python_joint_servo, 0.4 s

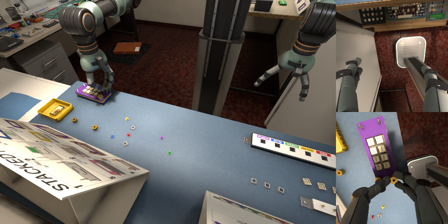R joints -8 25 104 25 -95 -162, 376 -355 63, 0 0 -100, -98 22 0, 6, tips 0 -11 145, 12 12 146, -12 12 146. L joints -46 12 132 9 -85 90, 173 263 62, -1 -1 -100, -13 -99 1, 126, tips 0 75 145, 12 -74 147, -12 -74 147. Torso joints 902. Base. Camera 749 74 471, -61 -27 -75, -37 93 -3
right.servo_j([-0.138, 0.435, 1.810, 0.428, -1.651, -2.821])
right.gripper.move(0.006)
right.move_thumb(0.000, -0.011, 0.145)
right.move_index(0.012, 0.012, 0.146)
right.move_middle(-0.012, 0.012, 0.146)
left.servo_j([-0.806, 0.206, 2.302, 0.151, -1.492, 1.576])
left.gripper.move(0.126)
left.move_thumb(0.000, 0.075, 0.145)
left.move_index(0.012, -0.074, 0.147)
left.move_middle(-0.012, -0.074, 0.147)
torso.move(0.902)
base.move(0.000, 0.000, 0.000)

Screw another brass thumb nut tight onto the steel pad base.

right.servo_j([-0.139, 0.431, 1.802, 0.424, -1.644, -2.824])
right.gripper.move(0.000)
right.move_thumb(0.000, 0.003, 0.139)
right.move_index(0.012, 0.002, 0.142)
right.move_middle(-0.012, 0.002, 0.142)
left.servo_j([-0.806, 0.205, 2.302, 0.150, -1.492, 1.576])
